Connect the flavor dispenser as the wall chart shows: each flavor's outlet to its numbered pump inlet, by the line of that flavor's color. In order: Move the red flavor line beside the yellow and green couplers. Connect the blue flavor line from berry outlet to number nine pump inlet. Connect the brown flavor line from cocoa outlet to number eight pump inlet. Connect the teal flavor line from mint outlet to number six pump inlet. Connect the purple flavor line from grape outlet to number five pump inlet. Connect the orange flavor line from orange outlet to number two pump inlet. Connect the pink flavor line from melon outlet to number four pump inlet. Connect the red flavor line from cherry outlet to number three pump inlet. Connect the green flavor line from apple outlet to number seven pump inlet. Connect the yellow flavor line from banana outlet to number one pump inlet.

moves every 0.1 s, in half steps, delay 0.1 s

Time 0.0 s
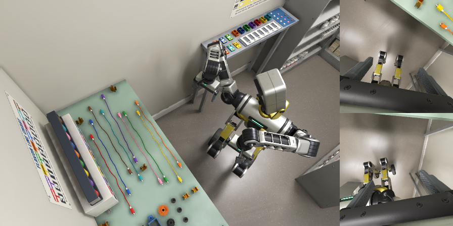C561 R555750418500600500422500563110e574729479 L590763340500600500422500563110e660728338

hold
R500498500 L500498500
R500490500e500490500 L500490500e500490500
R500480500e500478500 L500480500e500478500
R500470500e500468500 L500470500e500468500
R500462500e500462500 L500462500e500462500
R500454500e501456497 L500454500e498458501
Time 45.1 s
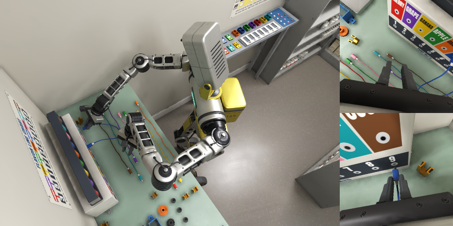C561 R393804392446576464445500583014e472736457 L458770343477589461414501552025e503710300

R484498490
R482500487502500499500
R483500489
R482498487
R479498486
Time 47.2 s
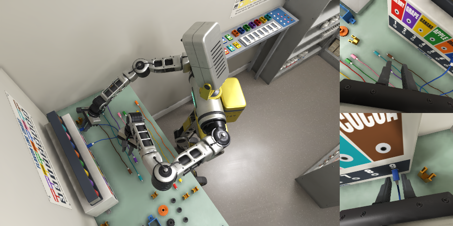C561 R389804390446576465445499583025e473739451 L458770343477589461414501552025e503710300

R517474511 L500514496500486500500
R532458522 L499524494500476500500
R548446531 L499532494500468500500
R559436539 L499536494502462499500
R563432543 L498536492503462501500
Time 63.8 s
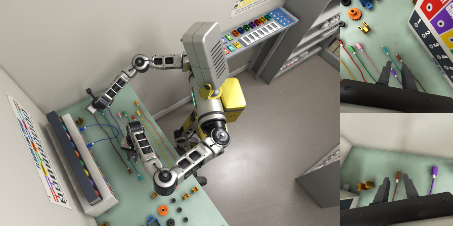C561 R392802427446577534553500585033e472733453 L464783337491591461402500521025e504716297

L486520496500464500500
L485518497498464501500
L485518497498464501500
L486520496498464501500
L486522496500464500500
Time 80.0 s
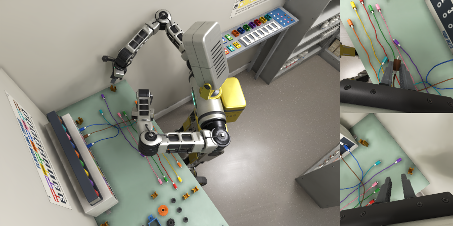C561 R428771453455589494485499599025e500708509 L476782380496591458400500509016e489711335

L424468527504534516500
L412484526508532519500
L405494525509532522500
L402500524509532522500
L402500524511530521500e496518493
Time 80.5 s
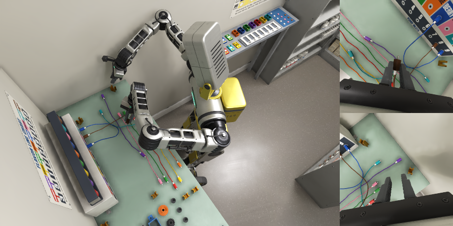C561 R428771453455589494485499599025e500708509 L456772387472590466409486539016e489707338

L402500524513530520500e496522488
L402498524515530519500e496524488
L402498524516532518500
L404500523516532518500
L403502522518530518500
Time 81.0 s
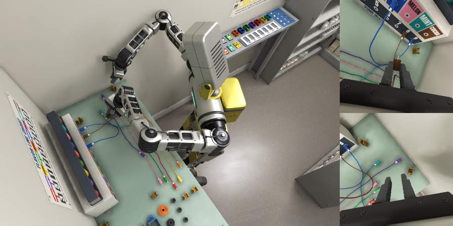C561 R428771453455589494485499599025e500708509 L427772395447584490430464562016e488713337

L403506522519528515500
L409516512516524514500
L419528497512518510500
L433540481507510505500
L446546474
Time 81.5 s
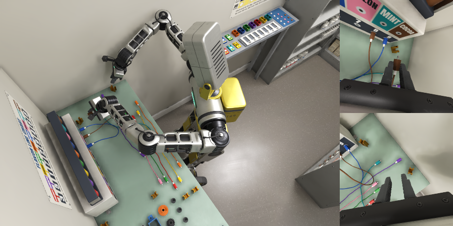C561 R428771453455589494485499599025e500708509 L403775398438577515452447570016e487723338

L459538474
L468524478
L482512487
hold
hold
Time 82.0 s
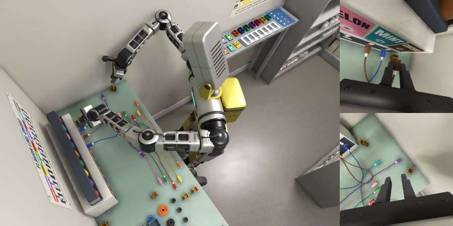C561 R428771453455589494485499599025e500708509 L393783392438576517453446570016e487731343

hold
L493498495
L484496490501500502500
L483498489
L485500488
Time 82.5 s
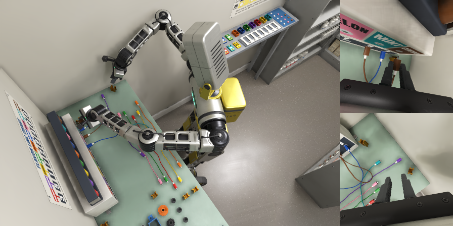C561 R428771453455589494485499599025e500708509 L391782392437576517453445570016e487731345

L485500490
L486500491
L483500489
L480500488
L483500489
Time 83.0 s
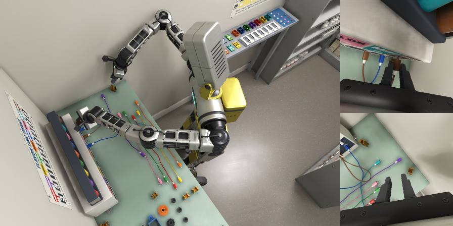C561 R428770453455589494485499599025e500708509 L388782390438576518453446570016e487733349

hold
hold
hold
hold
hold
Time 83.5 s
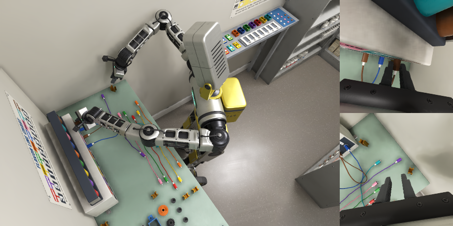C561 R428770453455589494485499599025e500708509 L387782389438576518453446570016e487733351

L493500495
L496500497
L500500500
L503500501
hold
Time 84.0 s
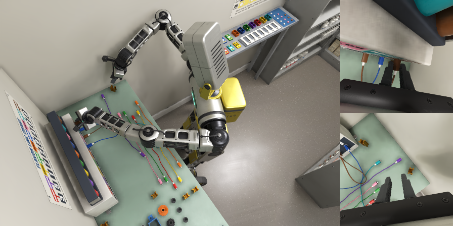C561 R428771453455589494485499599025e500708509 L387783389437576517453445570016e487733349

hold
L503500501499500498510
L503500501499500498509
L501498502500500500500
hold
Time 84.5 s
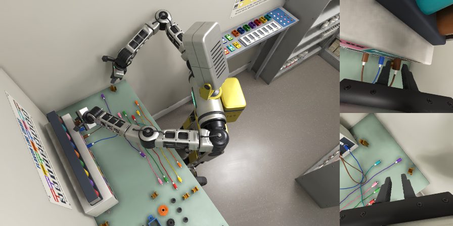C561 R428771453455589494485499599025e500708509 L388783389437576517453446570025e487733349

L502496499
L513482495
L530466493
L554458496500498500500
L572458503499494498500
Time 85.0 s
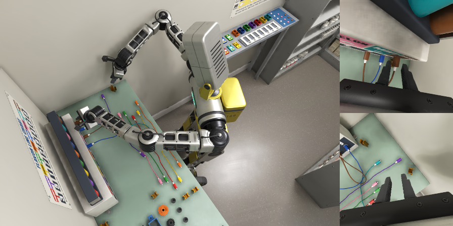C561 R428771453455589494485499599025e500708509 L391779388437576517454445570025e486729341

L583474499494484497500
L587496493489474497500
L583510490488466495500
L577516487487464493500
L575520488487464493500
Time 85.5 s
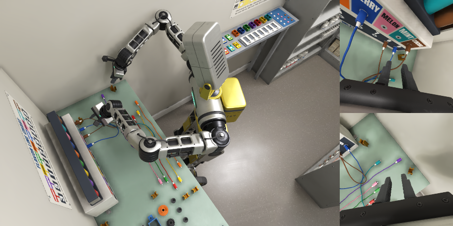C561 R428771453455589494485499599025e500708509 L412774387437577501441450563025e488718329

L575520488487464493500
L575520488486464491500
L576520490488464490503
L575520488488462490500
L575520488487462489500
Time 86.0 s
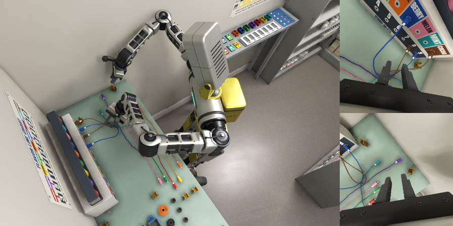C561 R428771453455589494485499599025e500708509 L432779384446580473420461545028e488716334

R495502494499508503500 L578520489489464488500
R486506487499518503500 L578520489491464487500
R479512477500526504500 L577520487492464489500e498508522
R473514471499532507500 L575520488492464489500e501490527
R473516469499536507500 L575518488493466486500e502478530
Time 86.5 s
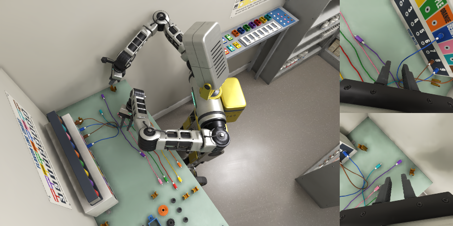C561 R425772450453588499497500600025e496707505 L452784380467581451406473518028e487718341

R472514472501536506500 L578518489493464486500e502486521
R472514472502536508500 L578520489494464485500e502492517
R471516470502536508500 L577520487494464485500e501498511
R471516470502536508500 L577522487497464486500e498510501
R473514469501536506500 L575526488497464486500
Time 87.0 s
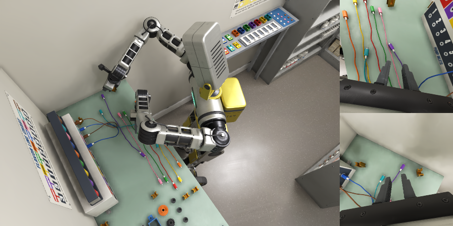C561 R417776442450585516530500595025e484706489 L473789377496579439402485488028e488714346

R473514469503536505500 L570534488498466483500
R471516470504536507500 L565544491499466485500
R472518472504536507500 L553546493500470487500
R473518471504536507500 L539540493501478488500
R474526473505536506500 L523524497502488495500
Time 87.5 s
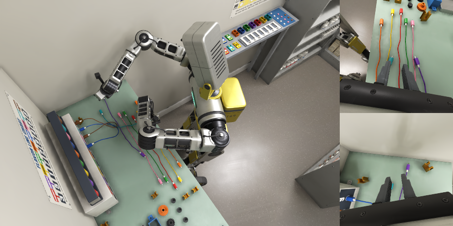C561 R410780435453582533558500582025e475710469 L490798375523577441408496460028e487723343

R477538474505534506500
R484558482505532504500 L500502500500498500500
R490574489505528504500 L498500501
R495572496504520503500
R500560500502512504500
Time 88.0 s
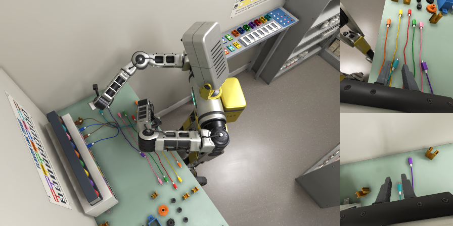C561 R405791428463578551581500559025e472725447 L494802374530577443412500452028e486726342

R501536502501506502500
R500514500 L500500500
hold
R500500500500500500500
hold
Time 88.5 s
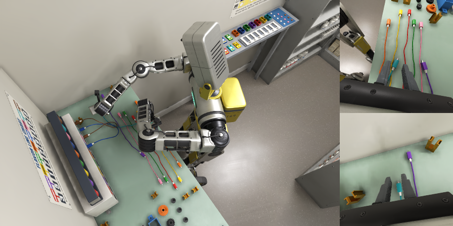C561 R405802428467577555586500552025e473732442 L494802374530577443412500453028e486726342

R500502500 L500502500
R502518495 L503516494500504500500
R502538487 L506532486500508500500
R505550484500502500500 L507542483500508500500
R507548483 L506544486500506500500
R508540485 L506540490
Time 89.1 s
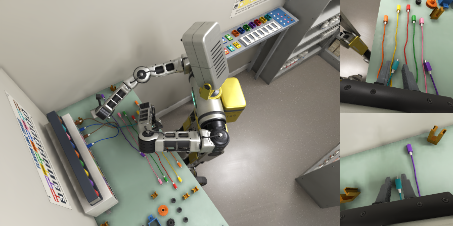C561 R405810426468577555586500551025e474738438 L495809371528576442410500457028e486729342

R508532485 L503534494
R506520490 L501522497
R503508496
hold
hold
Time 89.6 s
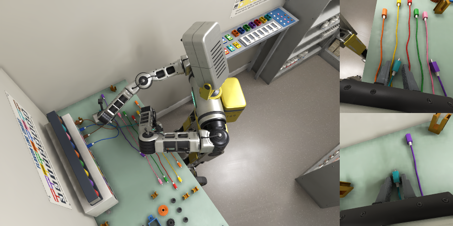C561 R407816423467577555586500551025e477744433 L496815370527576442409500458028e487733342

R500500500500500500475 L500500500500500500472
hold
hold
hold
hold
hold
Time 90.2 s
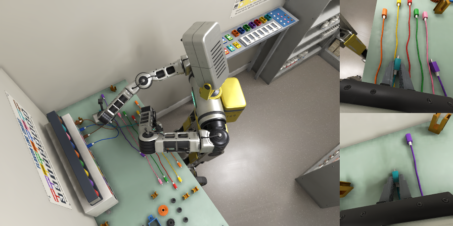C561 R407816423467577555586500551014e477744433 L496815370527576442409500458014e487733342

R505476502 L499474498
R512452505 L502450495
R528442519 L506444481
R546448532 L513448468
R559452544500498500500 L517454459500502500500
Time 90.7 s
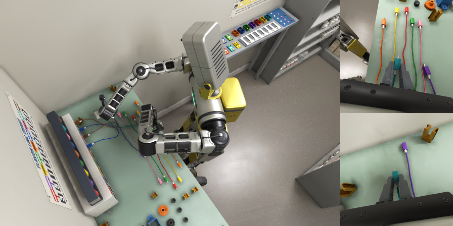C561 R411806426467576555586501551015e473734441 L497805367527577442409500458014e487728339

R573462552500494500500 L520462449500506500500
R583468560501490497500 L524468442499510498500
R586472561501486497500 L525470440499514498500
R573464550500480500500e522464593 L520462451497518499500
R545446526500470500500e526464579 L507446474498526501500
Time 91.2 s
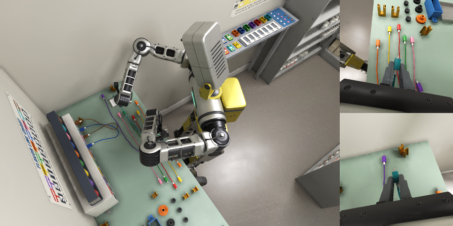C561 R429797438462577552581501558014e474717466 L502797354523577440407500464014e489718325

R520434503502466499500 L489432492500532500500
R505436488502468499500 L470424498499536498500e517428502
R499442480500470500500 L455422496499536498500e524414512
R495444478500470500500 L448428500498536501500e523434501
R492448477500468500500 L443442503500538500500e517470489
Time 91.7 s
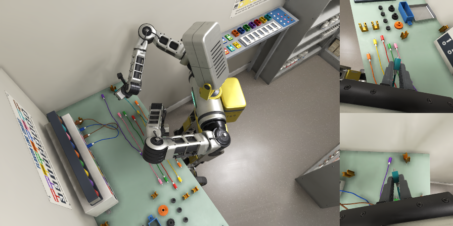C561 R435780439448577538559501581014e480707480 L496777351502577436400500496014e494701323

R488454477500468500500 L435458505500538500500
R483460477498470501500 L429474510498536501500
R480468479496470502500 L422490516498536501500
R477476478495470503500 L420500519500538500500
R474482477494470501500 L417506519500538500500
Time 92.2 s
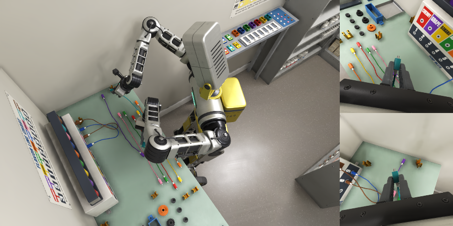C561 R432769433439576520534502594014e484701486 L477769353481576438405500530014e496697322

R472486476494470501500 L417508519501538502500
R468490478494470501500 L416508521501538502500
R468494478494470501500 L416508521500538500500
R468496478494470501500 L416508521500538500500
R467496476494470501500 L415510520501540502500
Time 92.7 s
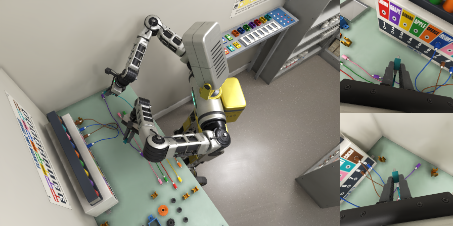C561 R424766427436576498506508600014e486703491 L455770359461576449421501561014e495699323

R467496476493470499500 L415512520503540501500
R468496478493470499500 L419522513502534499500
R468496478493470499500 L426540505500526500500
R468494478495470498500e496504497 L438556494501518502500
R468494478495470498500e495504494 L454566486501510502500
